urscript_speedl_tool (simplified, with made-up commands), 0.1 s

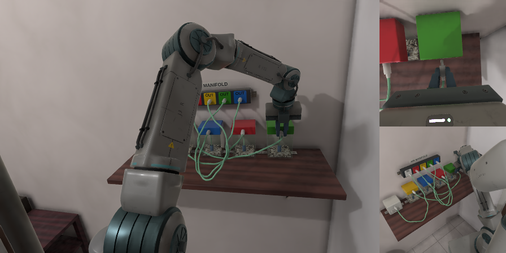R 301 331 758, 9 95 29, 96 -1 -27, 13. Camera 459, -4 33 94, 99 12 0

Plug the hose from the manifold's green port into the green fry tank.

speedl(in_tool([0.025, 0.002, 0.011, 0.00, 0.00, 0.00]), a=5)
rq_move(254)
